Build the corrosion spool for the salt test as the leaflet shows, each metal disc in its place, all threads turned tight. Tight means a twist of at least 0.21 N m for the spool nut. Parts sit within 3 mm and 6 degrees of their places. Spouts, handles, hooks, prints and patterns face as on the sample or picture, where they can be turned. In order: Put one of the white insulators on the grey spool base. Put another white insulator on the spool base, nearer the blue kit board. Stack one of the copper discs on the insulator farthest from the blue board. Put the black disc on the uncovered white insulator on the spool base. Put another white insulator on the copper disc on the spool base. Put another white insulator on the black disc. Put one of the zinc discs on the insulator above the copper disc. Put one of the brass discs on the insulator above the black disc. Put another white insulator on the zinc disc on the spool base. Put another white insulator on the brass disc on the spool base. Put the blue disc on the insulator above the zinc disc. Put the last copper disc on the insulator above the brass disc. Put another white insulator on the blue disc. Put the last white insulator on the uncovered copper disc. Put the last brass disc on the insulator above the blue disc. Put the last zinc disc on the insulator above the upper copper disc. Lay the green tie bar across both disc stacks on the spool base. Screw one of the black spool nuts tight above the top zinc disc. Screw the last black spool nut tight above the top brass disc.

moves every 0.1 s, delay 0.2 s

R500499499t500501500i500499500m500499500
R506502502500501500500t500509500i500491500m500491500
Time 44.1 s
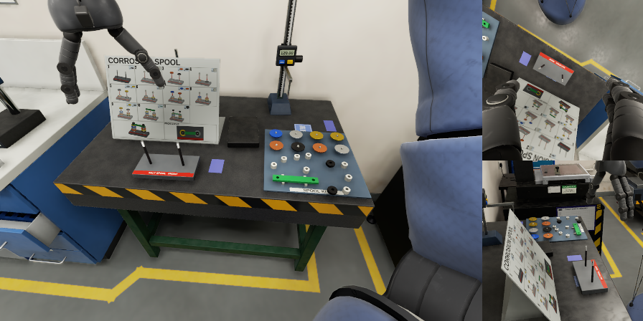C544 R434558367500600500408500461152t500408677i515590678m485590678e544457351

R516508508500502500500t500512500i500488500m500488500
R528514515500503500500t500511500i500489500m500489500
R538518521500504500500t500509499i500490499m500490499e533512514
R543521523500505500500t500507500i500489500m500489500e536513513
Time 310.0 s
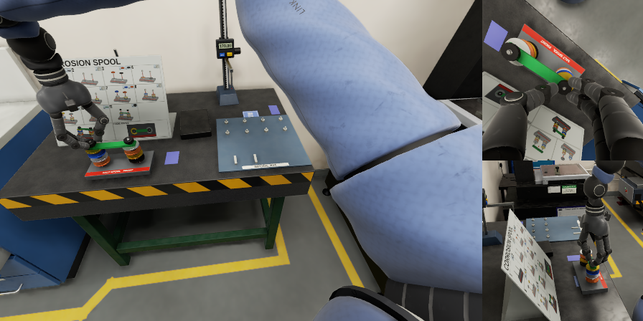C544 R390605378499600500413499450015t500481676i515519678m485518678e499504371

R500499496499550500500e498513505
R499499497500547500500e498500499
R499499497500545500500e497498498
R499499496500546500500
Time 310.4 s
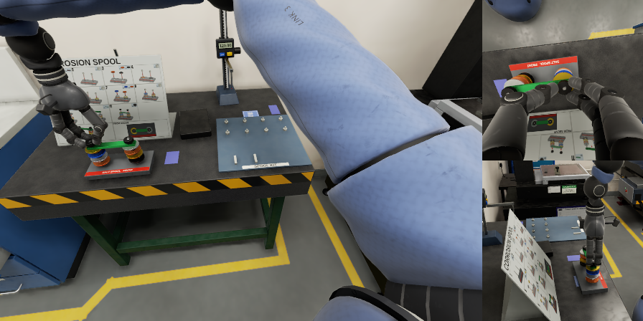C544 R390605378499600499402500522015t500481676i515519678m485518678e499508373

R499500497500547500500e497512504
R498500497500543500500e497503500
R498499497500535500500e497490494
R499499498500523500500e497488493
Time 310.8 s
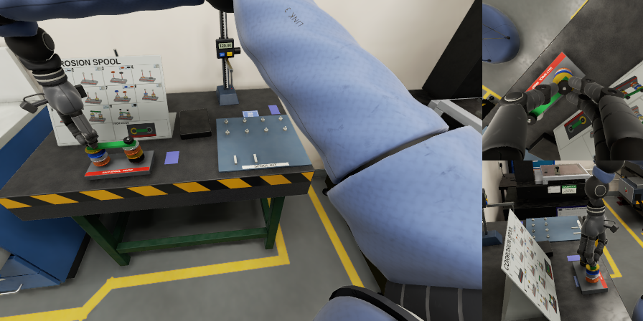C544 R390606377500600500436500577015t500481676i515519678m485518678e499510373

R499499498500510500500
Rt500508497i500494498m500492497
Rt500507497
Rt500508497
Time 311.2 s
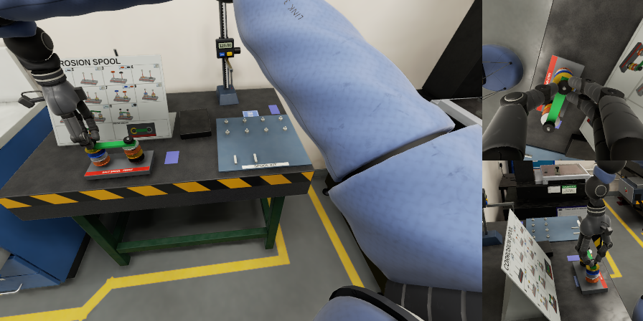C544 R390605377500600500460500592015t500481676i515519678m485518678e498506372

Rt500504499i500497499m500496499
R499499498500498500500t500501500i500501500m500501500e497495497
R499499498500497500500t500498500i500502500m500502500e497493496
R499499498500497500500t500497500i500503500m500503500
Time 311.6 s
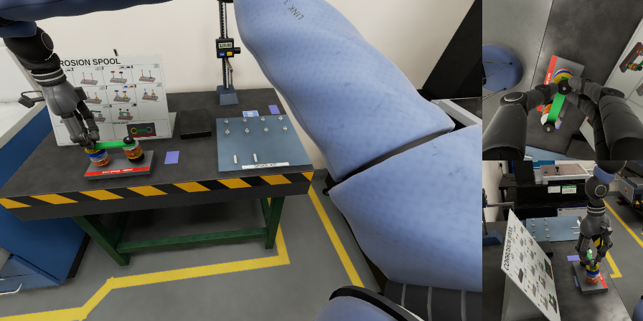C544 R390605377500600499459500591017t500480676i515520678m485519678e498505371

R499500499500491500500t500496500i500503500m500503500
R500499500500481500500t500495500i500504500m500505500
R501499499501469500500i500502500
R501498500501458500500m500502500e499488493
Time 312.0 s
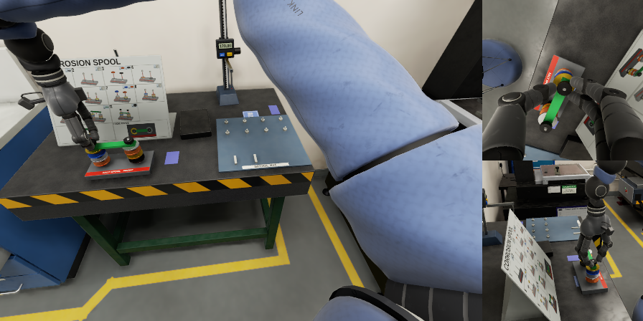C544 R390606377500600499446501584025t500476676i515524678m485523678e498503370

R500498500500451500500e498484490
R500499500500449500500
R500499500500448500500e497484489
R500499500500447500500
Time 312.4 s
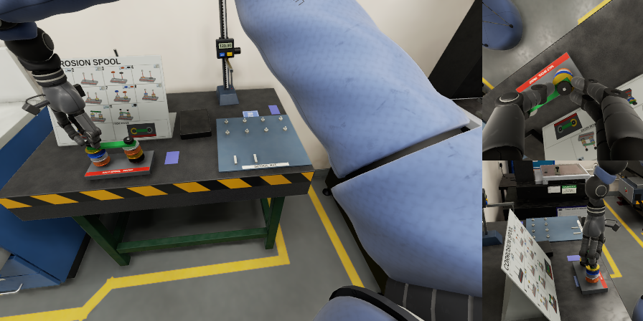C544 R390606377500600500406500534028t500474676i515525678m485525679e498496367

R500498500500447500500e496483487
R499499500500447501500
R499499500500446501500e494483485
R499498500500446500500
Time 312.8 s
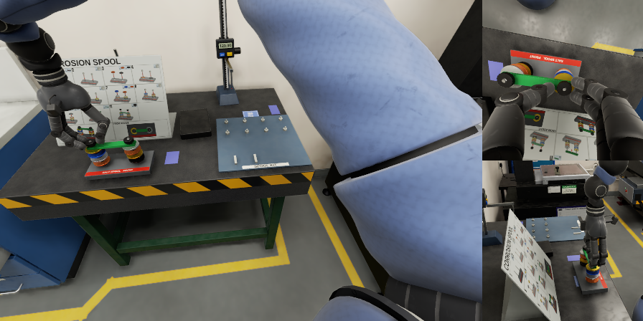C544 R390606378500600500409500458028t500474676i515525678m485525678e497489361

R499498500501446500500
R498499499500446500500e491484483
R499499499500446500500
R498499499500446501500e490484480
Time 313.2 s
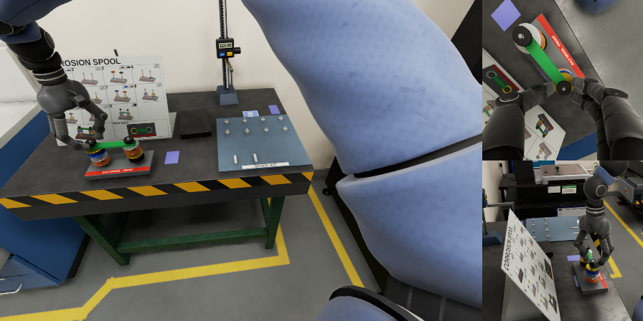C544 R390606378500600500465500406028t500474676i515525678m485525678e494481354

R498499499500447501500
R499498499500447501500
R499498498500446501500
R499498498501446501500e488487478
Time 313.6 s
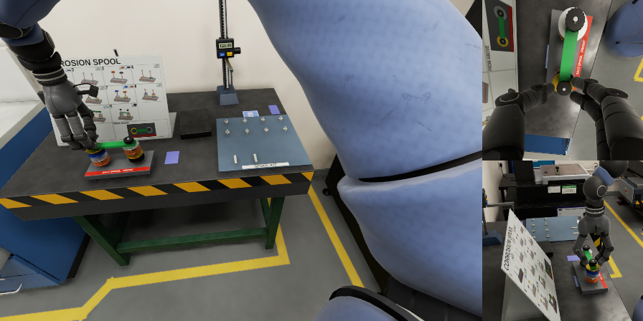C544 R389606378500600499541499409028t500474676i515525678m485525678e491473345

R499499497501446500500
R499498497500446500500
R499499497500446500500
R500499499500446501500e487492478
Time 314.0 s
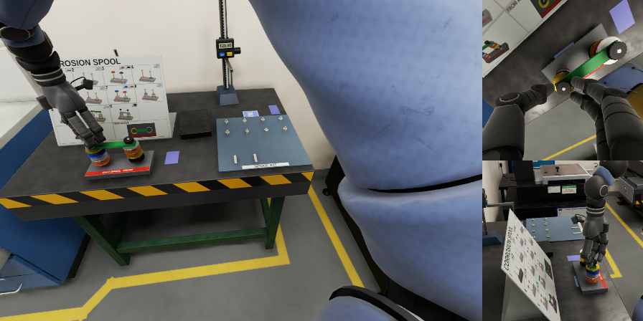C544 R389605378500600500593500464028t500474676i515525678m485525678e486467335

R501499498500447501500e489494483
R501498498500449501500e495498494
R501499498500451501500e499502501
R501499498500452500500e500503503
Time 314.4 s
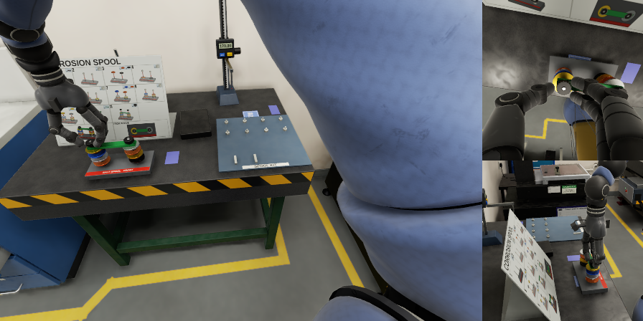C544 R389606378500600500592500539028t500474676i515525678m485525678e482464327

R501499498500453500500t500504500i500496500m500495499e500503503
R500498498500460500500i500495500m500494499e501503506
R501499499500470500500t500504500i500495500m500494500e503505510
R500499499500484500500t500504500i500499500m500495500e504506511
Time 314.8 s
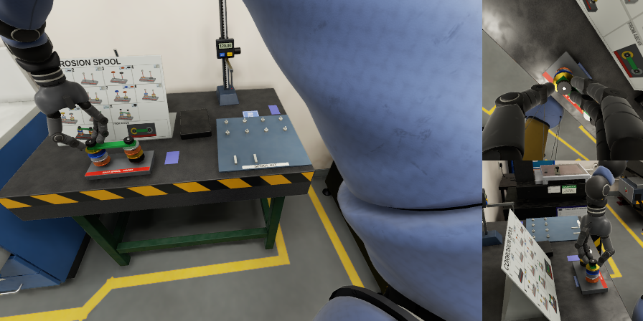C544 R389606377500600500549500587023t500476676i515522678m485522678e483464328

Rt500504500m500496500
R500499498500501500500t500501500i500498500m500499500e503506510
R500499499500505500500t500504498i500494498m500496498e505508514
R499499499500513500500t500508497i500490497m500492497e508513522
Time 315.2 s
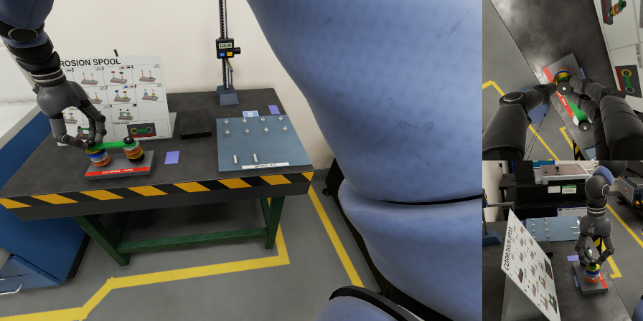C544 R389605377500600500537501593019t500479677i515522679m485520679e485465331

R499499499500524500500t500507497i500492497m500493497e510517529
R499499499500537500500
R499499500500548499500t500508497i500492497m500493497
R499499500500553499500t500509496m500493497
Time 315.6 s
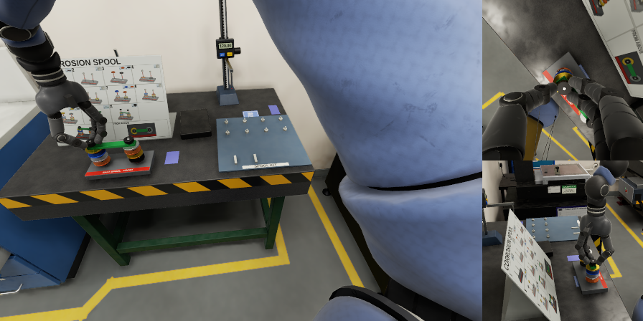C544 R389606377499600499565501576017t500479676i515520678m485518678e489470341

R499499500500554499500t500510496i500492497
R499499500501554499500
R499499500501554499500m500493498
R500498500500554500500
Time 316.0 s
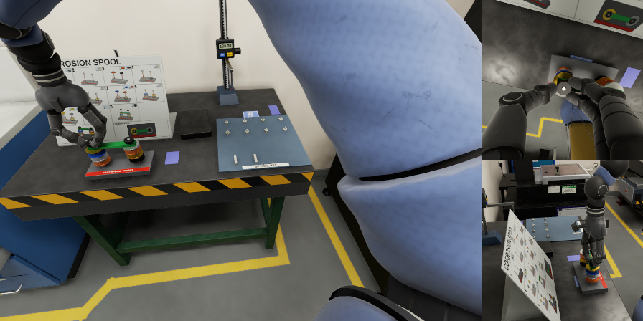C544 R389606378500600499600501509016t500479676i515520678m485518677e493478350

R500498500500554500500
R501499500500554499500
R501499500500553499500
R501499500500549499500e501520513
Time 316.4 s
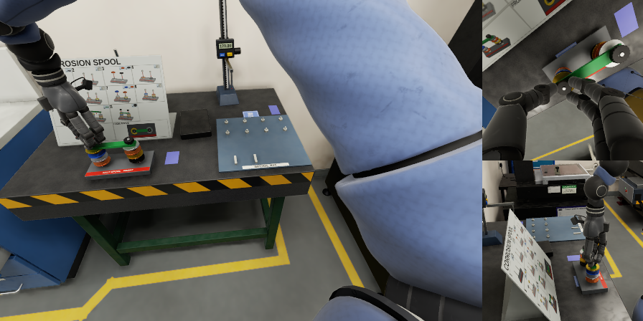C544 R389606378499600500571500429017t500479676i515520678m485518678e496486359

R501499500500545499500e499513507
R501499499500546499500e499511506
R501499499500550500500
R502499499500553500500
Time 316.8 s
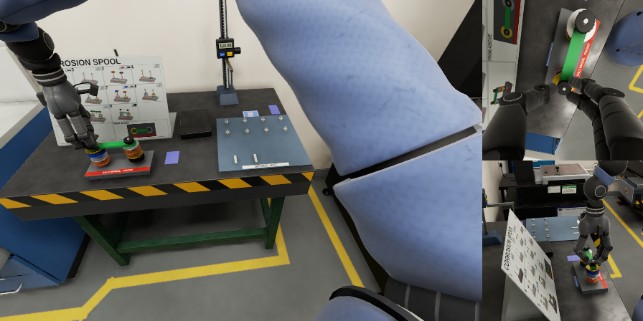C544 R389606378500600500519500402016t500480676i515520678m485518678e497492363

R502499499500554500500e501519511
R502499498500553499500
R501499497499552499500
R501499498499552500500
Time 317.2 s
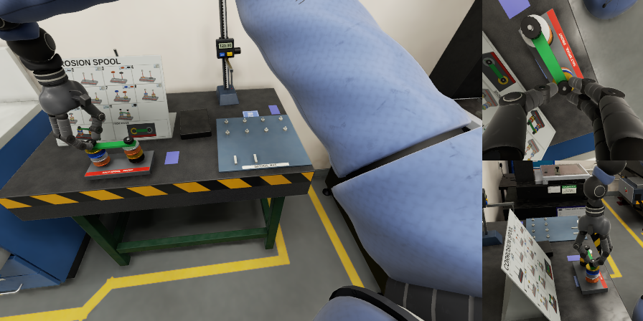C544 R390606378499600500445500416016t500480676i515520678m485518678e498499368

R501499497500551500500e501518509
R501499497500551500500
R500499497500551499500
R500499497500551499500e497515505
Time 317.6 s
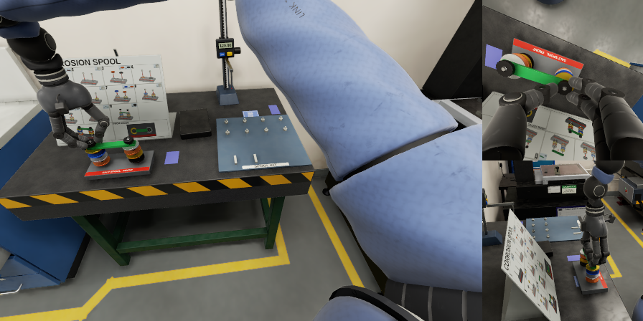C544 R390606378499600500403499475016t500480675i515520678m485518678e499506372

R499499497500548500500i500491497m500491497e497503500
R499499497500546500500e498498498
R499499497500546500500
R499499497500548500500e497511503
